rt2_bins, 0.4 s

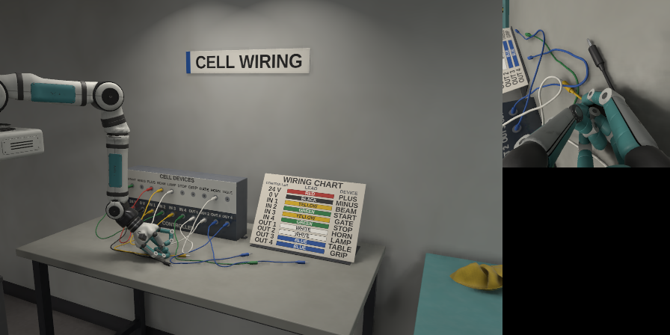R 455 -347 8, 28 -65 -71, 31 76 -57, 16, tips 0 28 98, 5 -5 142, -7 -11 122, -5 3 142, -26 -8 109. Base. Camera -724 -1243 643, 89 42 -20, 43 -90 1

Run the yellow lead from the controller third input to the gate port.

0 121 148 134 128 128 128 232 128 128 128 127 128 127 128 128 128 129 127 127 128 128 128 128 128 128
